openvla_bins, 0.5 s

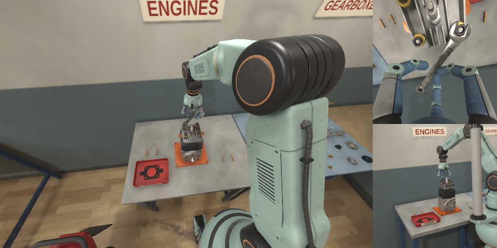R 36 -46 676, 4 65 76, -79 -44 42, 15, tips 0 -23 139, 7 10 134, -6 9 134. Base. Head -8 50. Camera 743, 0 -64 -77

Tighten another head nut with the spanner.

126 126 129 136 120 134 0 128 128 128 128 128 128 128 128 128 128 128 128 128 128
